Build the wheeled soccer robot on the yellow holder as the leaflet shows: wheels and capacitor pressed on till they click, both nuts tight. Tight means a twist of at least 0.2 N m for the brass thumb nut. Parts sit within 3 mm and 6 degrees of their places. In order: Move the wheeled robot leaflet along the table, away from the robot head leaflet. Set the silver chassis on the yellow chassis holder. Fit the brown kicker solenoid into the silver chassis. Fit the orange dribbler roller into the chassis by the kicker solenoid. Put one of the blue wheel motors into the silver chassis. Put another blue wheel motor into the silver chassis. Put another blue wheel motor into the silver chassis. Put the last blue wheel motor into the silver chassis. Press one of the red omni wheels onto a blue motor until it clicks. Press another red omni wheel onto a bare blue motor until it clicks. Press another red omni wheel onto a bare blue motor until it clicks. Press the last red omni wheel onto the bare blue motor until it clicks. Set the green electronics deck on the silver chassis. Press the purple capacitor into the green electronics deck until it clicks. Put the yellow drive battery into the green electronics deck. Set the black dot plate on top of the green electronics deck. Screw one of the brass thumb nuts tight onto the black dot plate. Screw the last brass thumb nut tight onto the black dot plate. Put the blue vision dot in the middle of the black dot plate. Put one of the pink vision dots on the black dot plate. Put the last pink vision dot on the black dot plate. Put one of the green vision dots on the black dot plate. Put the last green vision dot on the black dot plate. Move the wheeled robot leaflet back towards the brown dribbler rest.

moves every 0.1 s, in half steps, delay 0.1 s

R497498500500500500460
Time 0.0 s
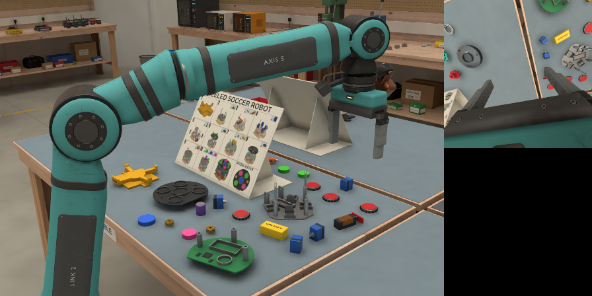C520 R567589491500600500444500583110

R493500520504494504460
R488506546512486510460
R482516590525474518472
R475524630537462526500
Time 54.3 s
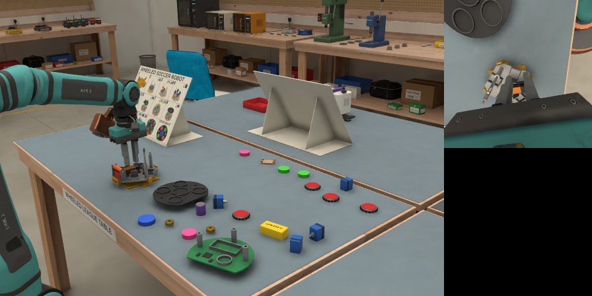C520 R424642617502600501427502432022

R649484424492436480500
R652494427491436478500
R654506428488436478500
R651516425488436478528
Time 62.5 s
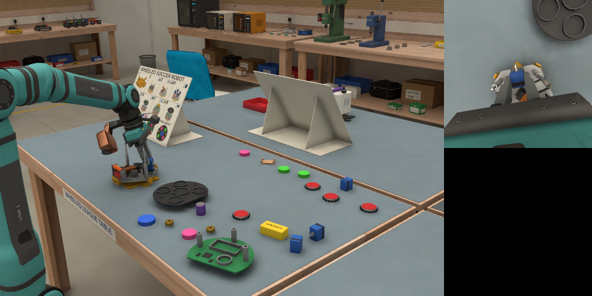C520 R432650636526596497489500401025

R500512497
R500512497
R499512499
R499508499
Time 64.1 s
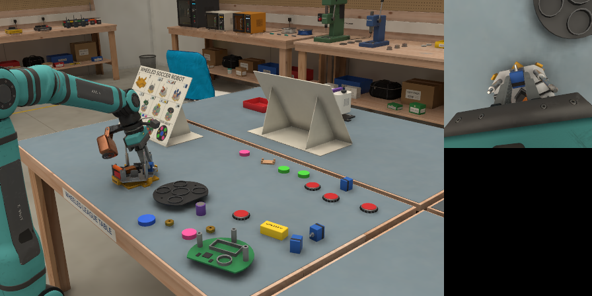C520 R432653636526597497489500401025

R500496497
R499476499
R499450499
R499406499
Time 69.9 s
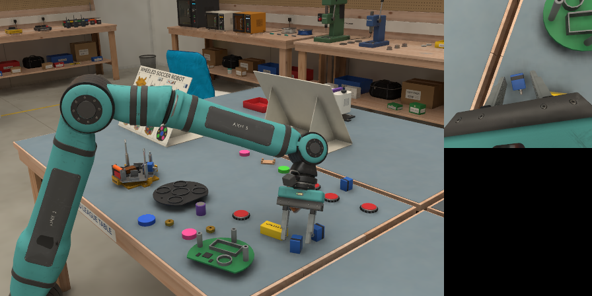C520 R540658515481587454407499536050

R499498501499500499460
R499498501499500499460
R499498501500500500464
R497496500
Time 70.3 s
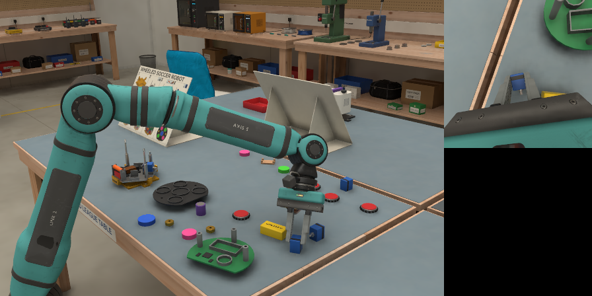C520 R540659515482587453407500536025

hold
hold
R492472510
R485446525
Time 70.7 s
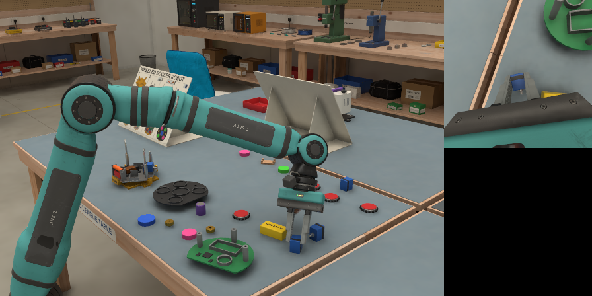C520 R540659514481587454407499536025

R467420559
R449408592
R431408620500498500500
R419414631500496500500
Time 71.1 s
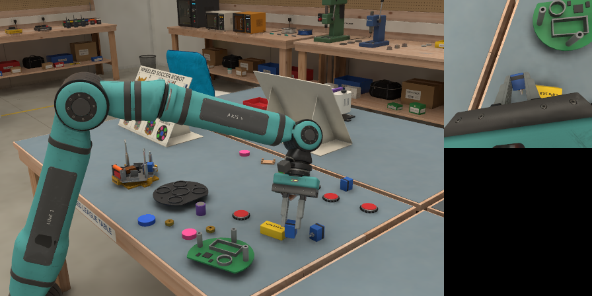C520 R536649522482587454407500536025

R406430634500494500500
R397444634500494500500
R389458633500494500500
R382470632501494501500
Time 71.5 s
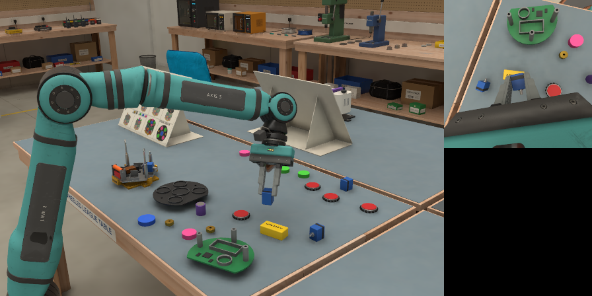C520 R523637544484587453406500533025

R378478630503494500500
R376484629503494500500
R375488627503494500500
R372490627501492501500
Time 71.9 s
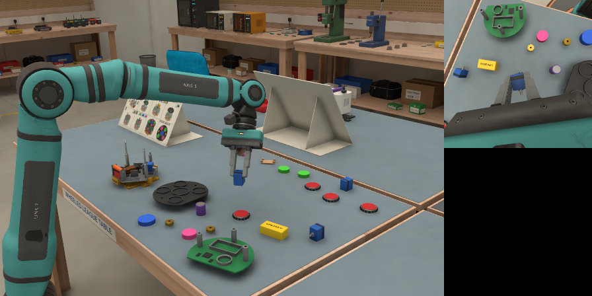C520 R504633565486587452404501529025

R372492627501492501500
R372490627501492501500
R372490624501494501500
R372492624501494501500
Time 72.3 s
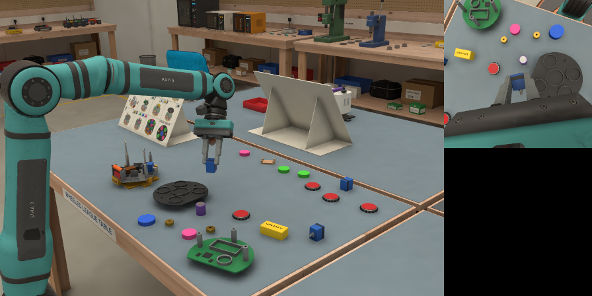C520 R484632586488587452403501525025

R371492623501492501500
R371492623500492500500
R370490621501492501500
R370490621501494501500
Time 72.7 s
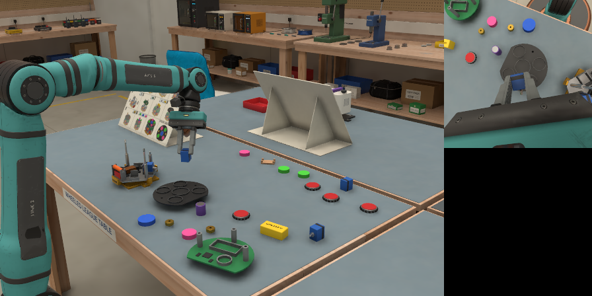C520 R464630607490587451402501520025

R368492620501494501500
R368492620501494501500
R367492618501494501500
R371498617501494501500
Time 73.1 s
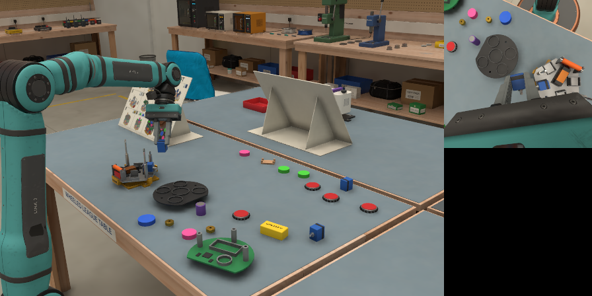C520 R444629627493587451401501516025

R383526603500494500500
R404556585499494501500
R437578555
R465578529
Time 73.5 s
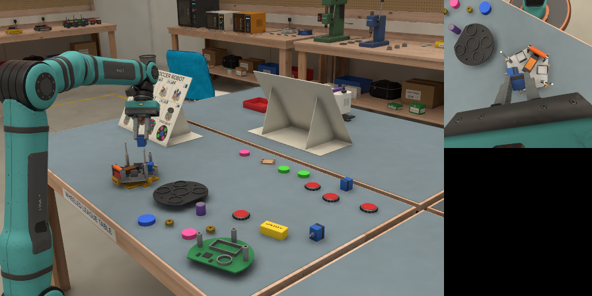C520 R425632645495587450401501512025

R487564509
R496544501503500500500
R499524499
hold
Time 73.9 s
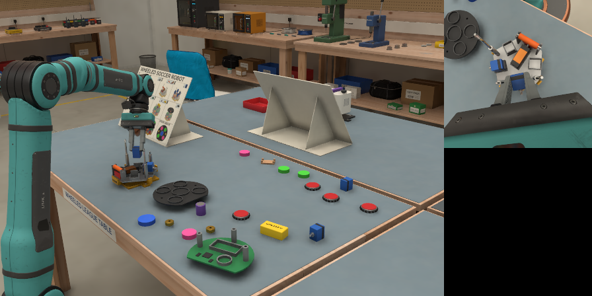C520 R420644649494586450401500511025

hold
hold
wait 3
R502498496
hold
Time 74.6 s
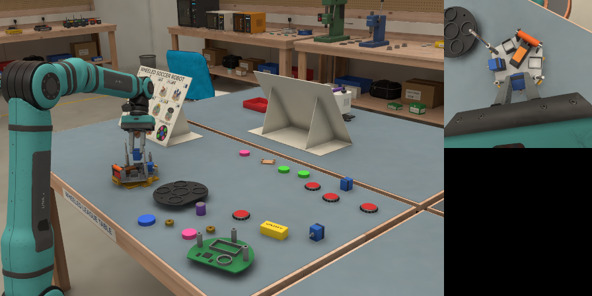C520 R420645649495587450401500511025

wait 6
R500498497
R499500496
R499504496
R499508496
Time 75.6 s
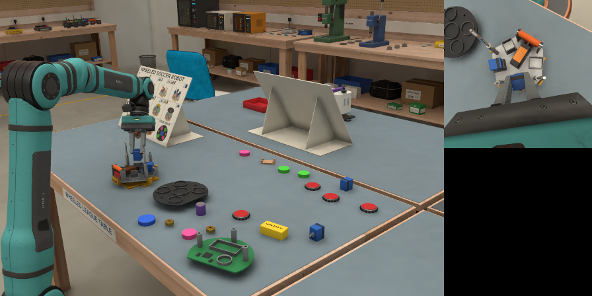C520 R421645649495587450401500511025

R500510497
R500512497
R500512497
R499512496
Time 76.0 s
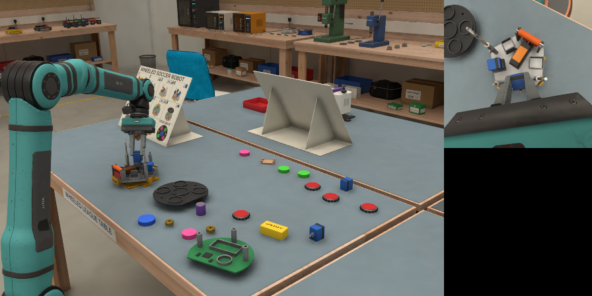C520 R421647648495587450401500511025

R499510496
R499510496
R499512496
R499514496
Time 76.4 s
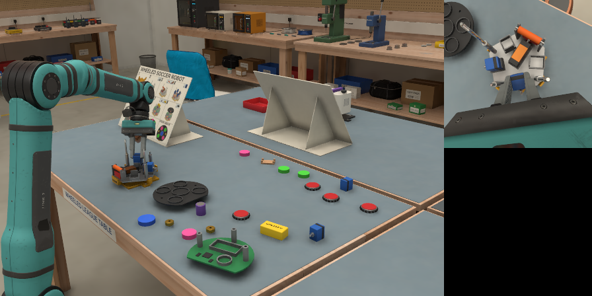C520 R421650648495587451401500511025

R500514497
R499516496
hold
R499504496
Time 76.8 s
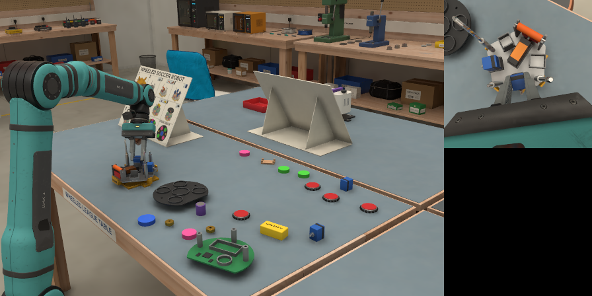C520 R421652648495587451401500511025

hold
hold
R500496497
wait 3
R500498497500500500510
R500498497500500500505
hold
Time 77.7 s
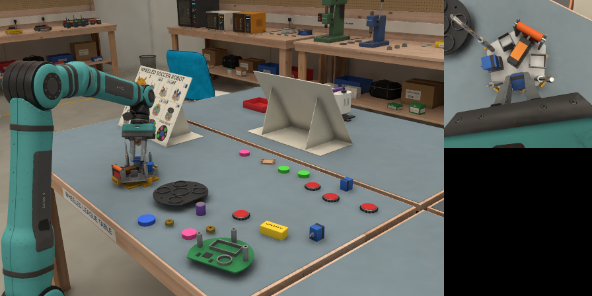C520 R421652648495587451401500511033

R499498499
R499492499
R499472499
R500442494
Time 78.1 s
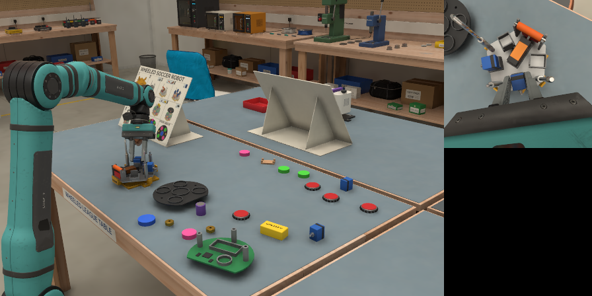C520 R421652648495587450401500511030

R505400490
R514368482
R540362464501504499500
R571380438503508497500
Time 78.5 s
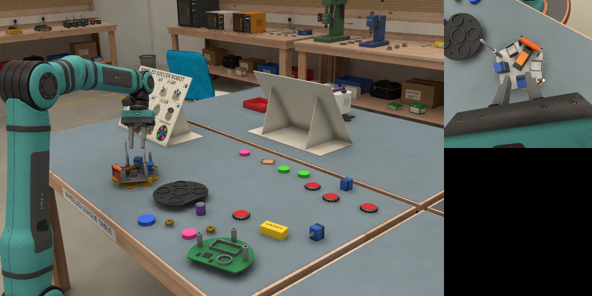C520 R422637647495587451401500511030

R599420413504514496500
R617454397506516495500
R626480388506518495500
R630492387506518495500
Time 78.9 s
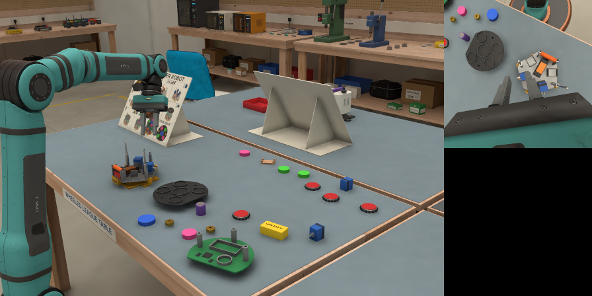C520 R437624634493588454402502519030

R631498386506520495500
R631500386507520493520
R630500384507522493500
R630500384507522493500
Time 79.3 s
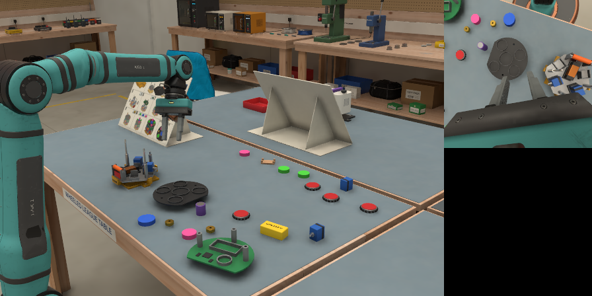C520 R458624615490590458405503530048

R629500386507522493500
R630500387507522493500
R630500387507522493500
R631500386509524495500
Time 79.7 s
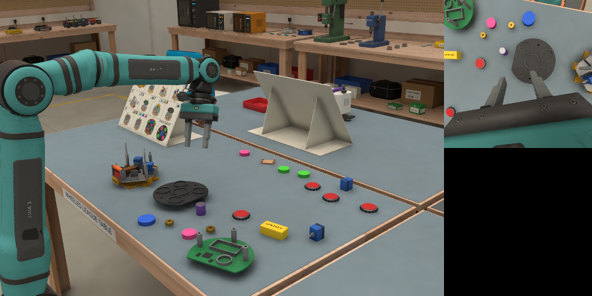C520 R479624597487592464409504542050

R631500386507524496500
R631500386507524496500
R630500387506524495500
R630502387506524495500
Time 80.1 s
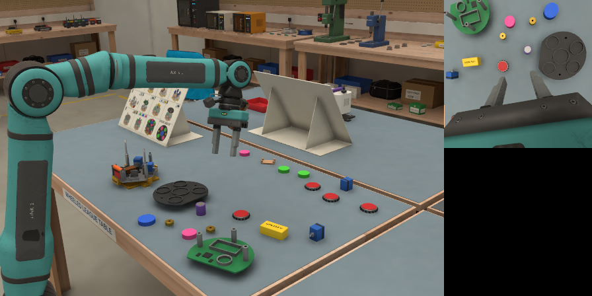C520 R500624579484594471416503555050

R630500387504522496500
R630500387506522497500
R630500387504522499500
R631500386504522499500
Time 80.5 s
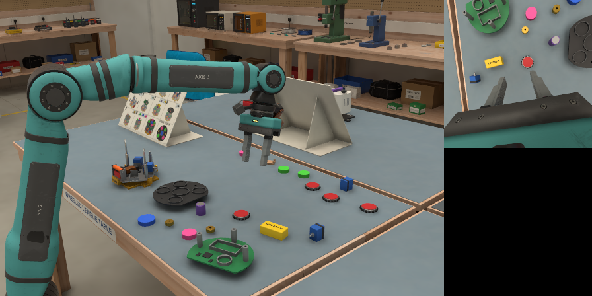C520 R520624560482596477424502565050

R630502387504520499500
R628506389503520497500
R624528393503520497500
R615552401503518497500
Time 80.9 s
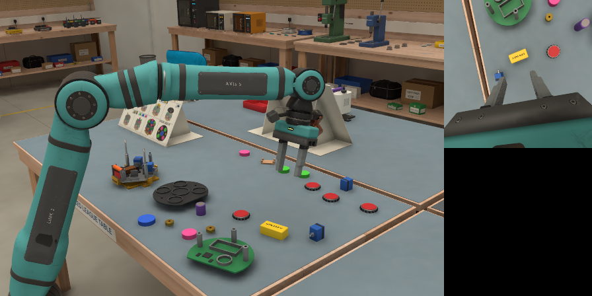C520 R541624542480596482433500574050

R587588423501512499500
R556608449
R525604474
R509584489
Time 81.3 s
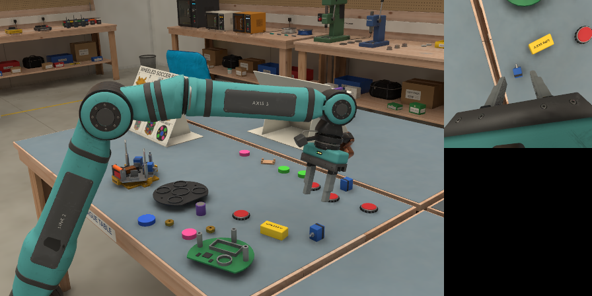C520 R555638530479596484438499578050

R502548496
R500522500
hold
R499500501
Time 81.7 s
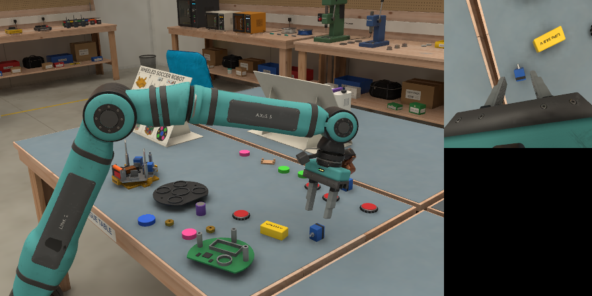C520 R556647529479596484438500578050

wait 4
R497496503
R496496504
hold
hold
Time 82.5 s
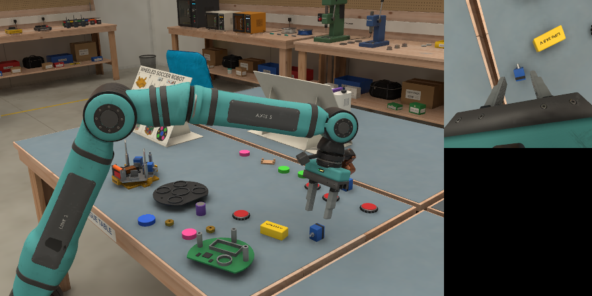C520 R556647529479597484438500578050

hold
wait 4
R497516500
R497534500
R497552500
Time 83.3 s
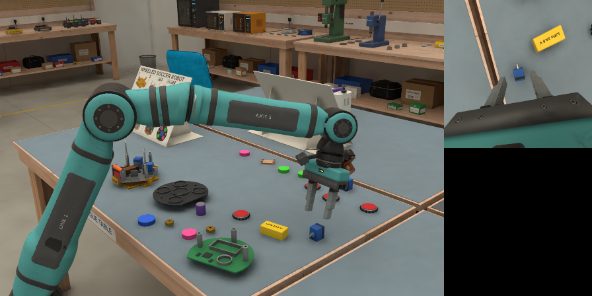C520 R556648529479597484438500578050

R497556500
R497550500
R499538501
R499522501
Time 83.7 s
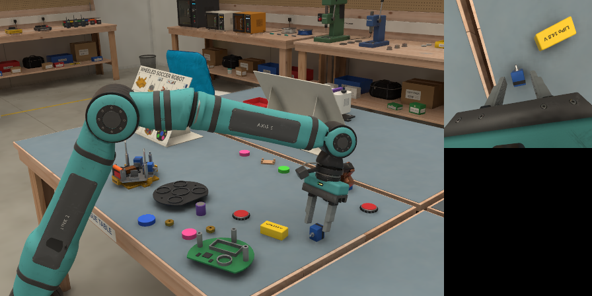C520 R556657529479596484438500578050

hold
hold
R497496500501498499460
R497496500501498499460
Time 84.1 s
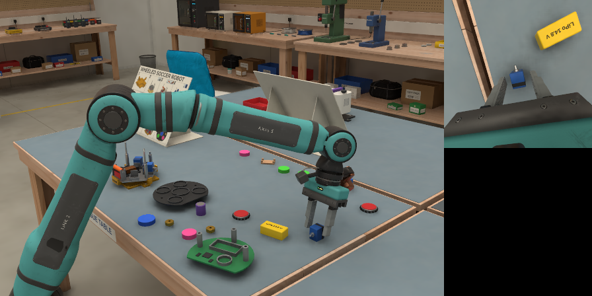C520 R556660529479597484438500578050

R497496500500500500460
R497498500500500500474
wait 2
R494472503500502500500
R483446505500504500500
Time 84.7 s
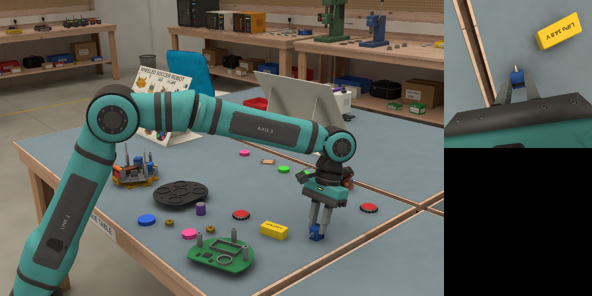C520 R556660529480597484437500578025

R447426516500510497500
R405422527500516497500
R368432539500520497500
R351444547501522499500
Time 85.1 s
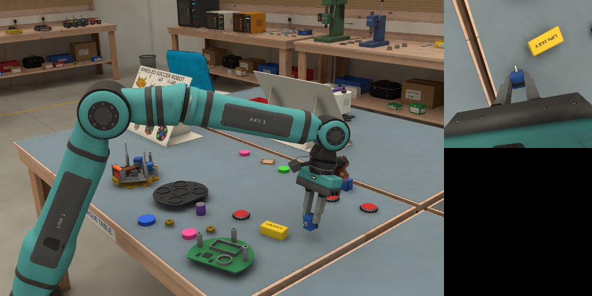C520 R550651531480597485441500581025

R346460556501522499500
R344470563501524499500
R345478571501526499500
R345482573501526499500
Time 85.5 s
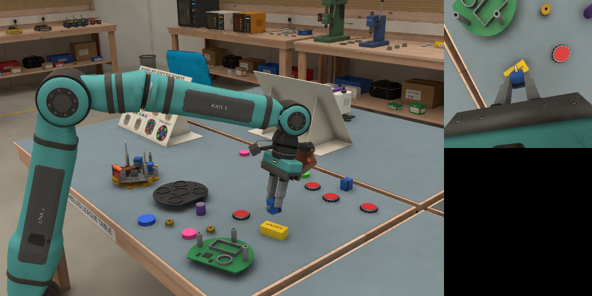C520 R526643540480597488451501587025

R345486576501526499500
R348488579503528500500
R347492582503528500500
R349492583503528500500
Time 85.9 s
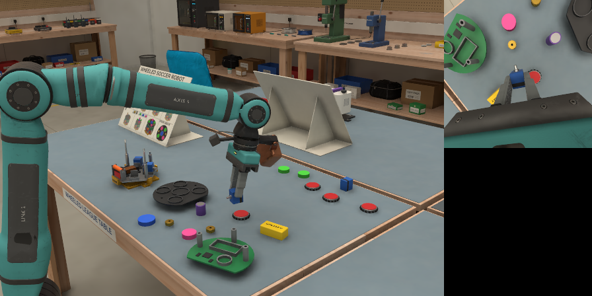C520 R501641553479597491465501594025

R349494583500528500500
R349492583501530501500
R350494582501530501500
R350492585503530500500
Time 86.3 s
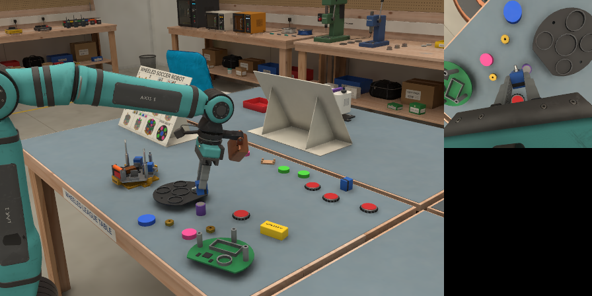C520 R477640566478598495480501598025

R354492589503528500500
R358492597501528501500
R366494605503528503500
R370494613503528503500
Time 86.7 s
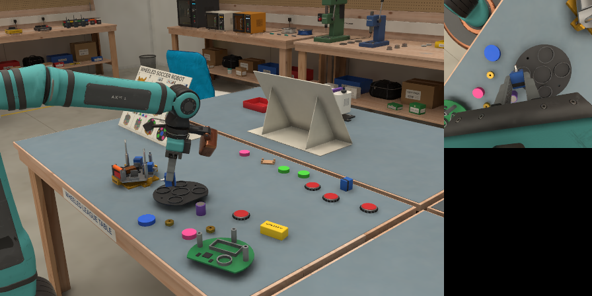C520 R454640581478598499496500600025

R377492620503528503500
R382492626503528503500
R392492634501526504500
R399492638501526504500
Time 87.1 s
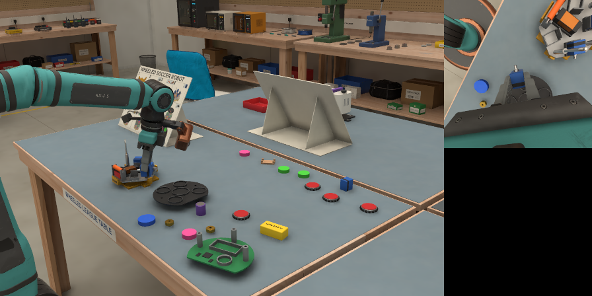C520 R434639600478597502512500599025

R404494644501526504500
R407494644503524503500
R411498640503522503500
R419504631503520503500
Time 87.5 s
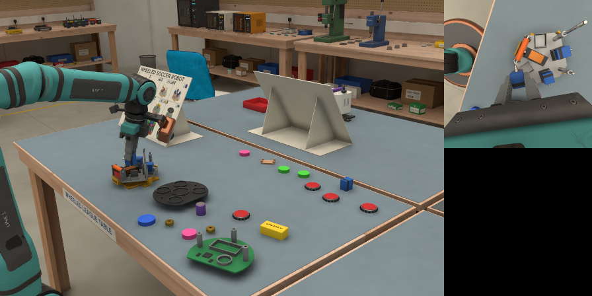C520 R418638623477597505526501597025

R437522600503516503500
R459536565503512503500
R480540532503508503500
R492532512
